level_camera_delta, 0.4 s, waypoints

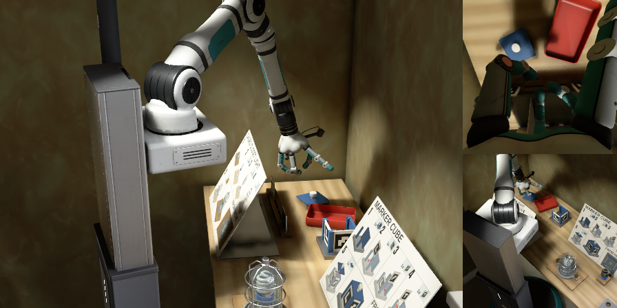R 224 840 1906, 28 96 1, -77 23 -59, 26, tips 0 -21 133, 113 -37 129, 12 17 133, -12 17 133, -112 -37 129. Base. Camera 994, -1 38 93, 100 2 0

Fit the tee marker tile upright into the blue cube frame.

R436530585505542529499t500500500i500500500m500500500r500500500l500500500 B500500500
